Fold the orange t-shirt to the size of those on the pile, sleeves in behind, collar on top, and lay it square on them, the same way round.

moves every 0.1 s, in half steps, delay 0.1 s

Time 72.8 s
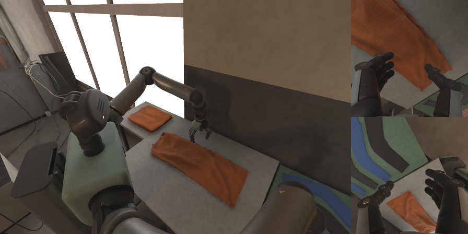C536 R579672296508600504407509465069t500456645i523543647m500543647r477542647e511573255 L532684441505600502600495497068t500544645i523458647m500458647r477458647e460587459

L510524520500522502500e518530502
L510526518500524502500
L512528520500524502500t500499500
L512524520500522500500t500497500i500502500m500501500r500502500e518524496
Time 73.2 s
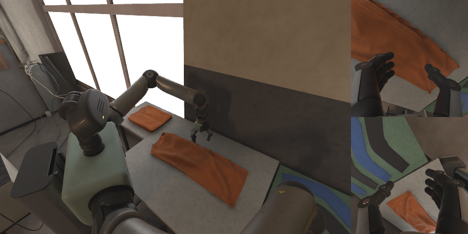C536 R579672296508600504407509465069t500456645i523543647m500543647r477542647e511573255 L535690445504600500598496480068t500544645i523458647m500458647r477458647e463592459

L512524518500522500500t500499500i500501500r500501500e518532500
L510526518500524502500e520530496
L512526518502524502500e520528492
L512524518502522500500e520526490
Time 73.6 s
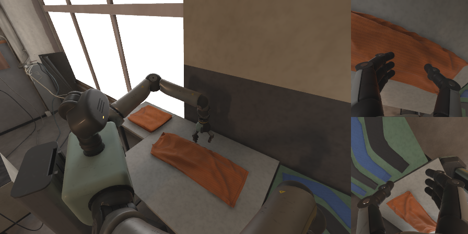C536 R579671296508600504407509465069t500456645i523543647m500543647r477542647e511573255 L538696449502600500593498463066t500542645i523459647m500459647r477459647e467598459

L512524518500522500500e520530492
L510522518500522502500e520532492
L508522516500520502500t500499500i500501500m500501500r500501500
L506520514500518500500
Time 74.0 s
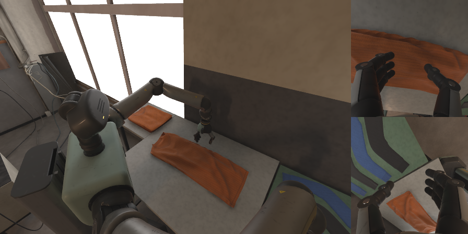C536 R579671296508600504407509465069t500456645i523543647m500543647r477542647e511573255 L541702453501600500585499448066t500542645i523459647m500459647r477459647e470603458

L506514512500514500500
L504510508500510500500
L502508506502508500500
L500504504
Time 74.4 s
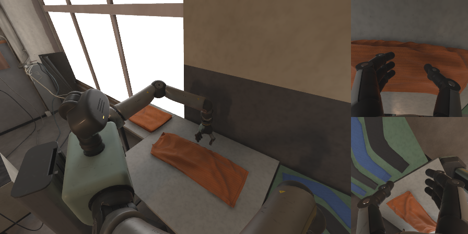C536 R579672296508600504407509465069t500456645i523543647m500543647r477542647e511573255 L543705455500600500580500440065t500542645i523460647m500459647r477460647e472605456

Le506514498
hold
hold
hold
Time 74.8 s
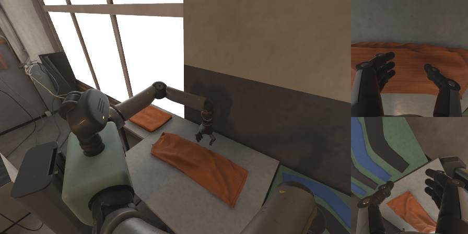C536 R579672296508600504407509465069t500456645i523543647m500543647r477542647e511573255 L543705455500600500579500439065t500542645i523460647m500459647r477460647e472606457

R498498498
R498496494502504500500
R498496486502508500500
R498496478504512498500
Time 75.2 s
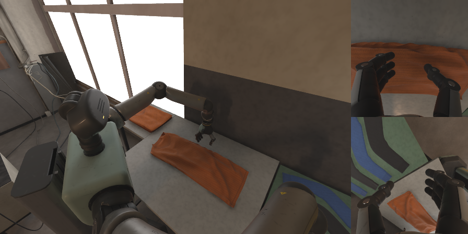C536 R579671295508600505406509468069t500456645i523543647m500543647r477542647e510573254 L543706455500600500579500439065t500542645i523460647m500459647r477460647e472606457

R500496472506516498500
R500494466508518500500
R498496458508522500500e484510472
R496500454510526500500e480514466
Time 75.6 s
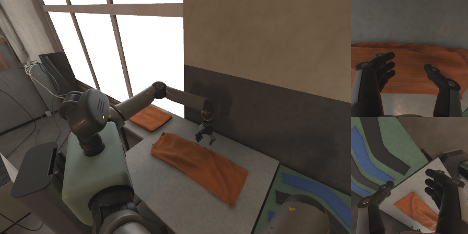C536 R580671287510599509402511482069t500456645i523543647m500543647r477542647e507576247 L543705455500600500579500439065t500542645i523460647m500459647r477460647e472606457

R494504452512530500500e480522460
R492508452514532502500e480528456
R490514452518532504500e478534454
R488522454520534504500e476542452
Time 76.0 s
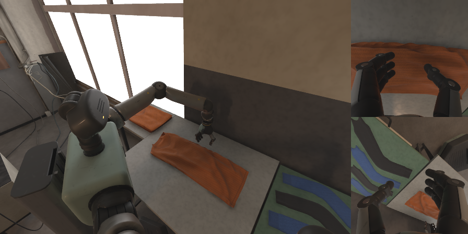C536 R579673276511598518401510506069t500456645i523543647m500543647r477542647e501582236 L543705455500600500579500439065t500542645i523460647m500459647r477460647e472606456

R484528460520536506500e478550452
R482536470522538510500e480558452
R480544480526538512500e482570454
R478552494528536514500e484574460
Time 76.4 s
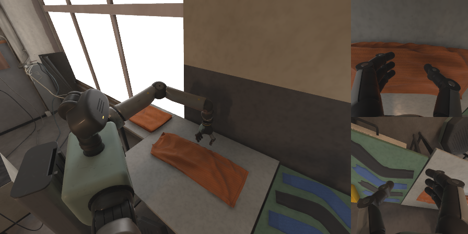C536 R576681269512594532406500535069t500456645i523543647m500543647r477542647e495595224 L543705455500600500579500439065t500542645i523460647m500459647r477460647e472606456

R476558510528534516500e488580466
R478560528528530518500e498584476
R478564548530528522500e506594484
R476566568532524524500e510604490
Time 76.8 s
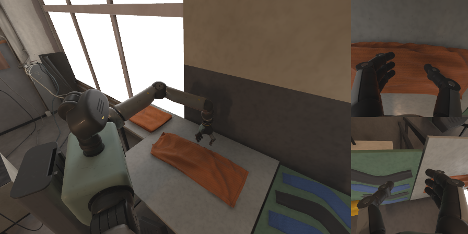C536 R571695275508587549419477554069t500456645i523543647m500543647r477542647e494614218 L543705455500600500579500439065t500542645i523460647m500459647r477460647e472606456

R477560586530520526500
R477554608528516528500e526606518
R473548626528512528500e538602528
R473534646526506528500e546596542
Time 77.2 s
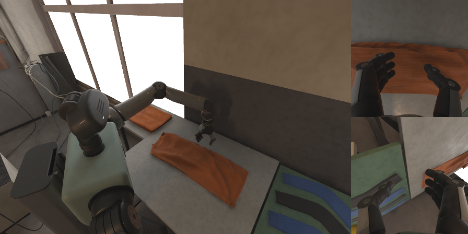C536 R567708299499574567434449556069t500456645i523543647m500543647r477542647e499636221 L543705455500600500579500439065t500542645i523460647m500459647r477460647e472606456

R467526656524500530500e556588556
R465510668520496528500e566576570
R457498676516492528500e567564582
R449486676512486526500e571550595
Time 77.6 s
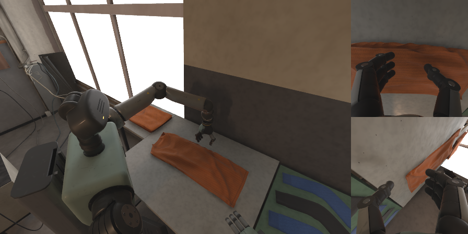C536 R559712336482561577448428545069t500456645i523543647m500543647r477542647e512652235 L543705455500600500579500439065t500542645i523460647m500459647r477460647e472606457

R441478670506482524500e571534603
R431468668502480520500e571518611
R423464659496478516500e567502614
R419462641492478512500e563486616
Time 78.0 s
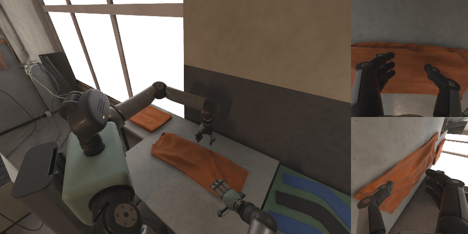C536 R544706372461555574454419536069t500456645i523543647m500543647r477542647e527657258 L543706455500600500579500439065t500542645i523460647m500459647r477460647e472606457

R413462629486478508500e557472620
R411464615482478504500e549458622
R411470599480478500500e541448622
R415476583478480494500e531438616
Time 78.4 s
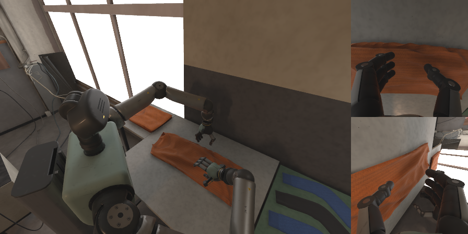C536 R525699398448561559451422538069t500456645i523543647m500543647r477542647e537648284 L543705455500600500579500439065t500542645i523460647m500459647r477460647e472606457

R422482567474482490500e521432616
R430488554474484486500e511426610
R438494542474488482500e501424600
R448498530474490480500e493424594
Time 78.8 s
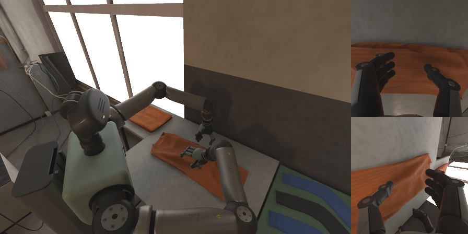C536 R510697410449576539439435546069t500456645i523543647m500543647r477542647e540632307 L543706455500600500579500439065t500542645i523460647m500459647r477460647e472606457

R460502520474492478500e485426588
R472504514474494476500e477424584
R482506506476498474500e471430574
R490506502478500474500e468436568
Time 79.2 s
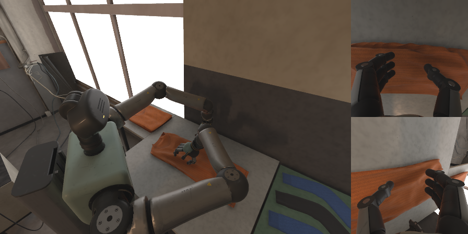C536 R504698413462590521427457553069t500456645i523543647m500543647r477542647e535616324 L543706455500600500579500439065t500542645i523460647m500459647r477460647e472606457

R496506498480500474500e466440560
R504504496484502474500e464446554
R510504496486502474500e464452548
R512502494486502478500e466460542
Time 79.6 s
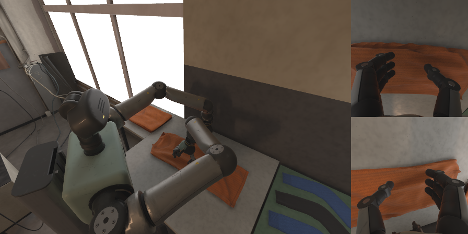C536 R505699413480598509421479558069t500456645i523543647m500543647r477542647e528604335 L543706455500600500579500439065t500542645i523460647m500459647r477460647e472606457

R512500492488504480500e468466536
R514498492490504480500e472470528
R514496494492502482500e474476524
R510496494494502486500e478482520
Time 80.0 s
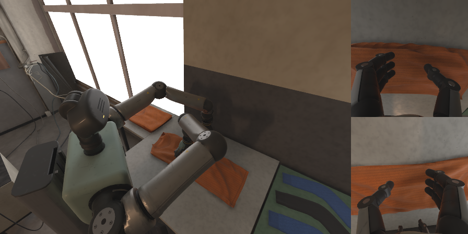C536 R509699412495600502421495561069t500456645i523543647m500543647r477542647e522597342 L543706456500600500579500439065t500542645i523460647m500459647r477460647e472606457

R508498494496502490500e484488516
R506498496498500494500e490492510
hold
hold
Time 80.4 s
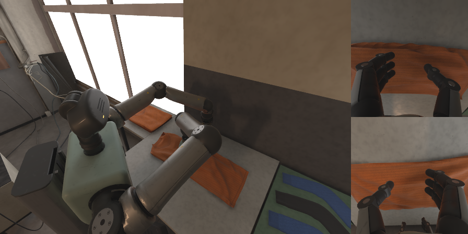C536 R510699412500600500421500561069t500456645i523543647m500543647r477542647e519595344 L543706455500600500579500439065t500542645i523460647m500459647r477460647e472606457

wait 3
R498498494
hold
R500500496
hold
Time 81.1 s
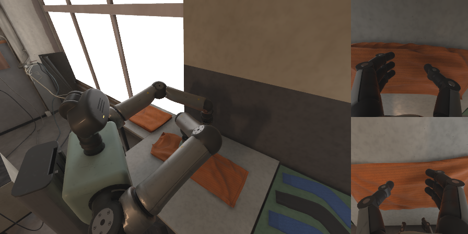C536 R510699411500600500421500561069t500456645i523543647m500543647r477542647e519595343 L543706455500600500579500439065t500542645i523460647m500459647r477460647e472606457

hold
R498502498 L498502498
R498508498t500501500 L498506498
R498516498 L498512498
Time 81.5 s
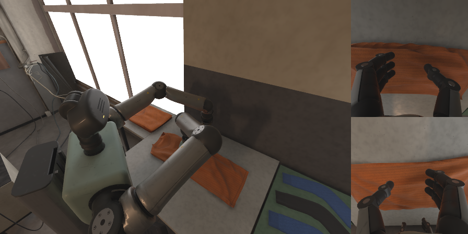C536 R510700412500600500421500561069t500456645i523543647m500543647r477542647e519596344 L543706456500600500579500439065t500542645i523460647m500459647r477460647e472607457

R498520498 L498516498
R498524498i500499500m500499500r500499500 L498518498
R498528498t500501500 L500520498
R498530498t500504500i500498500m500498500r500498500 L500522498
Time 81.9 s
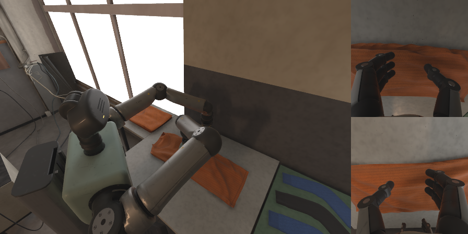C536 R510705412500600500421500561069t500456645i523542647m500542647r477542647e520599345 L543710456500600500579500439065t500542645i523460647m500459647r477460647e473609457

R498530498502500500500t500501500r500499500 L498522500500500502500
R498532498t500503500m500498500r500498500 L498522500
R498530500t500501500m500499500r500499500 L500524498t500499500m500501500r500501500
R498530500t500499500 L498524498t500497500i500502500r500502500
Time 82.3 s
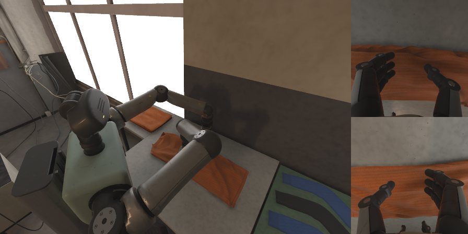C536 R510712412500600500421499561065t500458645i523541647m500541647r477541647e521604347 L543716456499600500579501439065t500542645i523460647m500459647r477460647e474613456

R498530498500500502500t500501500 L498522498502500500500t500499500i500501500r500501500
R498530498t500499500i500499500 L498522498
R498530500502500500500t500501500m500499500r500499500 L500524498
R496532500e498518508 L498522500
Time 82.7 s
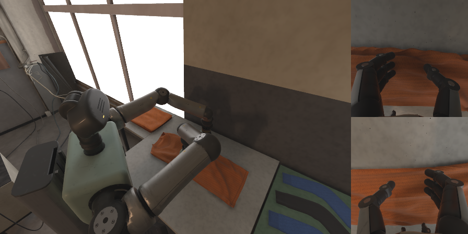C536 R510719412499600500421499561065t500458645i523541647m500541647r477541647e521609348 L543721456499600501579501439063t500541645i523461647m500460647r477461647e475616455

R498530498i500499500 L498522498
R498526498t500503500i500498500m500498500r500498500 L498520498
R498522498t500501500i500499500m500499500r500499500 L500516498e506528494
R498516498 L500512498e506526496
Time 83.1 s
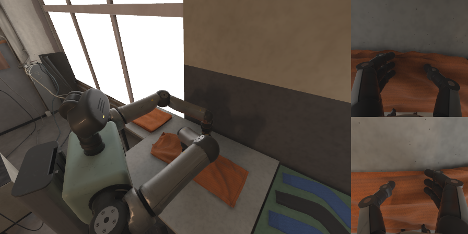C536 R509726412499600501421499561062t500460645i523540647m500539647r477539647e521613350 L543726457499600501579501439063t500541645i523461647m500460647r477461647e476620455

R498512498 L498510498e504524496
R498504498502500502500 Lm500501500
hold
L498498498m500500499
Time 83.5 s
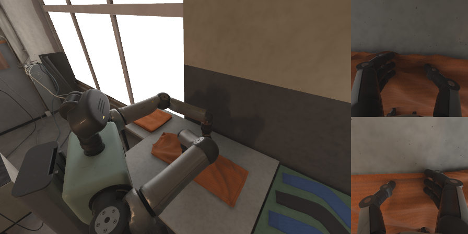C536 R509728413498600501421498561062t500460645i523539647m500539647r477539647e521614349 L543728457499600501579501439062t500541645i523461647m500461647r477461647e476623455

R498500498 Lm500500499
hold
hold
R500500498 L498500498
R500502498 L498502498
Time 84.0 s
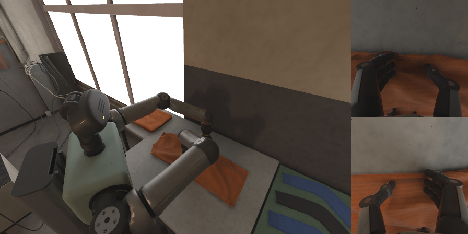C536 R509728413498600501421498561062t500460645i523539647m500539647r477539647e521614349 L543728457499600501579501439061t500541645i523461647m500461646r477461647e476623455

R498504498 L498504498
Rt500499500 L498506498m500499501
L498504498500500500500
R500504498500500500500
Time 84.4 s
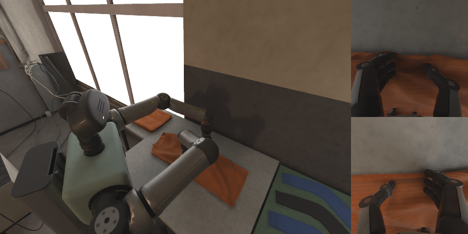C536 R509729413498600501421498561062t500459645i523539647m500539647r477539647e521615350 L543728457499600501579502439061t500541645i523461647m500462646r477461646e476623454

Li500500499
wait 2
Rt500502500i500498500m500498500r500498500 Lt500498499i500502500m500501500r500501500
Rt500503500 Lt500497499
Rt500507500i500496500m500496500r500496500 Lt500493499i500504500m500504500r500504500
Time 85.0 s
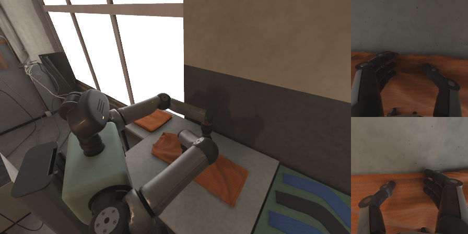C536 R509729413499600501421498561061t500460645i523538647m500538647r477539647e521615350 L543728457498600501579502439059t500539645i523462646m500462646r477462646e477623454

Rt500512499i500494499m500494500r500494500 Lt500489499i500506500m500506500r500506500
Rt500512498i500494499m500494499r500494499 L500504496t500489499i500506500m500507500r500507500
Rt500512498i500494499m500493499r500493499 Lt500490499i500506500m500508500r500508500
Rt500507500i500495500r500494500 Lt500495500i500505500
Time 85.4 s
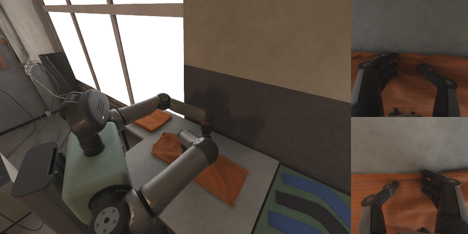C536 R509729413499600501421498561045t500470643i523532646m500533646r477533646e521615350 L543729457498600501579502439045t500529644i523468646m500467646r477466646e477623454

Rt500503500i500497500m500496500r500496500
Rt500499500i500499500m500499500r500498500 Lt500501500i500501500m500503500r500503500
Rt500495501i500502500m500501501r500501500 Lt500505501i500498500m500499500r500500501
Rt500493502i500503501m500503501r500503501 Lt500507501i500497500m500498500r500498500
Rt500493502
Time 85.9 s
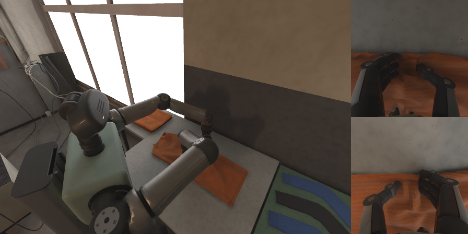C536 R509729413498600501421498561041t500471644i523530646m500530646r477530646e521615350 L543728457498600501579502439043t500529644i523469646m500468646r477468646e477623454

Rt500493502m500503501r500503501 Lr500498500
Rt500493501i500501500 Lm500499501r500499501
Rt500493501m500502500r500502500 Lt500503500m500499501r500499501
Rt500496501i500499500m500499500r500499500 Lt500500501i500501500m500501500r500500501
Rt500499501r500499500 Lt500498500
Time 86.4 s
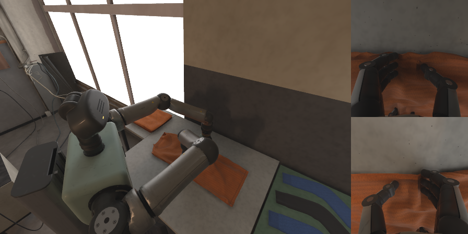C536 R509729413499600501421498561049t500466645i523533647m500533647r477533647e521615350 L543728457498600501579502439049t500534645i523468646m500467646r477467646e477623454

Rt500505499i500497499m500497499r500497499 Lt500493499i500503500m500503500r500503500
Rt500510498i500495499m500495499r500495499 Lt500489498i500505500m500505500r500505500
Rt500512497i500494499m500494499r500494499 Lt500489497i500506499m500506499r500506499
Rt500511498i500495499m500495499 Lt500490498i500506499m500507499r500507499
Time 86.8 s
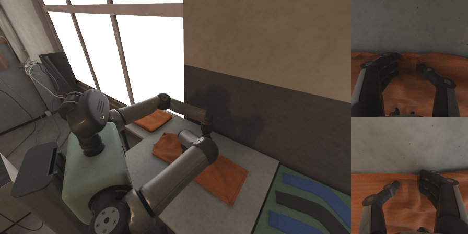C536 R509729413499600501421498561039t500472644i523528646m500529646r477529646e521615350 L543729457498600501579502439038t500526644i523472646m500470646r477470646e477623454

Rt500508499i500495500m500495500r500495500 Li500505499m500507499r500507499
Rt500506500i500495500m500495500r500495500 Lt500494499i500504500m500506500
Rt500505500m500495500r500495500 Li500504500m500505500r500505500
Rt500505500i500496500m500495500r500495500 Lt500496499m500505500r500505500
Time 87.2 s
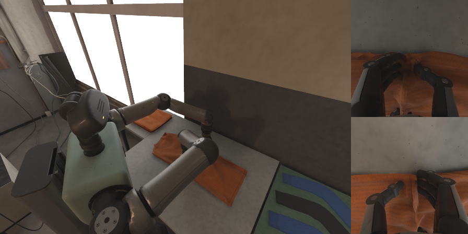C536 R509729413498600501421498561026t500480643i523523646m500524646r477524646e521615350 L543729457498600501579502439026t500519642i523477645m500475645r477475645e477623454

Ri500496500m500495500r500495500 Lt500496500i500503500
Lt500496500i500503500m500505500r500504500
Rt500503500i500497500m500496500r500496500 Lt500496500i500503500r500504500
Ri500497500 Lt500496499i500503500m500505500r500504500
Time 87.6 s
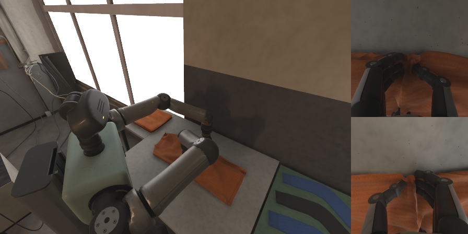C536 R509729413498600502421498561019t500483643i523519646m500520646r477520646e521615350 L543729457498600501579502439019t500516642i523481645m500479645r477479645e477623454

Rt500503500m500497500r500497500 Lt500496499i500503500r500504500
Rt500505499i500497500m500496500r500496500 Lt500496499i500503500m500504500r500504500
Ri500497499m500495499 Li500503499r500504500
Rt500505498i500496499m500495499r500496499 Lt500497499i500503499m500504499
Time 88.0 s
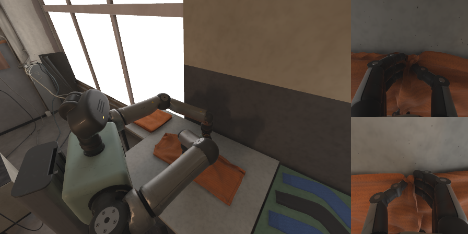C536 R509729413498600502421498561013t500487643i523516646m500517646r477516646e521615350 L543729457498600501579502439013t500513642i523484645m500482645r477482645e477623454

Rt500505498i500496499m500495499r500496499 Lt500497500m500504500r500503500
Li500502500r500503500
Rt500504499r500497500 Lt500497500i500502500
Rm500496499 Lt500497499i500502500m500503500r500503500
Ri500499500m500496499r500497500 Lt500497499i500502500m500504499r500503500
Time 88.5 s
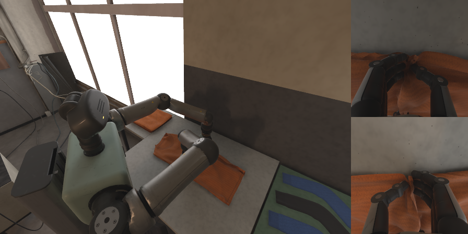C536 R509729413498600501421498561006t500490641i523512645m500514645r477513645e521615350 L543729457498600501579502439008t500511642i523487645m500485645r477485645e476623454

Rt500503500i500498500m500496499 Lt500497499i500502500r500503500
Li500502500
Rm500496500 Lt500497499i500502500m500503500
Rt500503499i500498500m500496499r500497499 Lt500497499r500502500
Rt500503499m500495499 Lm500503500
Rt500503499 Lr500503500
Rt500503499i500499500 Lt500497500i500502500
Ri500499500r500498500 Lm500503500
Lt500496499m500504499
Rt500503499m500495499r500498500 Li500502500r500503500
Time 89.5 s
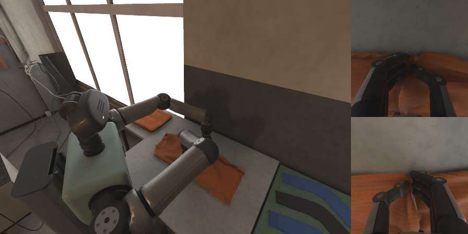C536 R509729413498600501421498561003t500492642i523509645m500512646r477510645e521615350 L543729457498600501579502439004t500508642i523490645m500487646r477488645e476623454

Ri500499500 Lt500496498m500505499
Rt500504499
Rr500498500 Li500502499
Ri500498500 Lr500503499
Rm500495499 Lt500496499
Rt500505498i500498499r500497499
R500500496m500494498 L500500496
R500494496 L498494498m500505499
R498486496 L498488498t500495498r500502500
R496478498500500498500 L498478498502500498500i500502500
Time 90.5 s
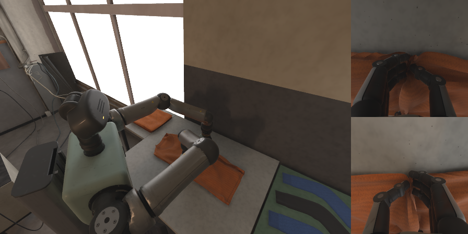C536 R509728413498600501421498561002t500492642i523507645m500512646r477509645e521614349 L543728457499600501579502439003t500508642i523491645m500487646r477490645e476622455

R496470498502500498500 L496470498r500502500
R496464498502500498500 L494464500502500498500
R498462498 L496460498502500498500t500495498m500506498
R496462500500502498500 L496460498502500498500
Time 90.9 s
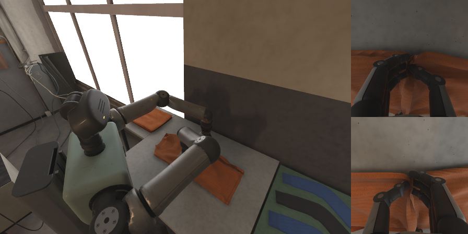C536 R509722413499600502421498561002t500493642i523507645m500512646r477508645e521609348 L543722457500600502579501439002t500507642i523492645m500488646r477492645e474618457

R498462500502502498500e496474498 L496462500i500502499
R496464498502500498500 L494464500502500498500
R496464498 L496462498
R496464498500500498500 L496462498i500501500r500501500
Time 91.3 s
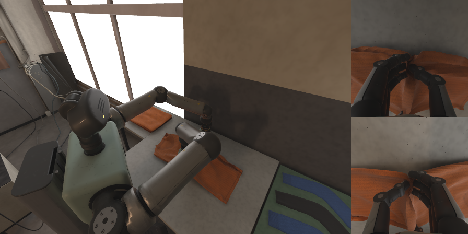C536 R508714413501600503421499562002t500493642i523507644m500512646r477508645e521604347 L542714457502600503579501439002t500507642i523493645m500488646r477492645e471612459

R496462498502500498500 L496460500502500498500
R496462500502500498500 L494462500
R498462500 L496462498
R496462498502500498500 L496462498500500498500t500495498
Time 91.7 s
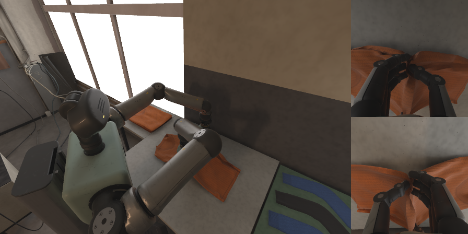C536 R508706414502600504421499562002t500493642i523507644m500512646r477508645e520599345 L541706458503600504579501439002t500507642i523492645m500488646r477493645e469608460

R496464498502500498500 L496464500502500498500
R496468498 L496466500
R496474498500500498500 L496474496i500502499
R498480498 L498480498502500498500
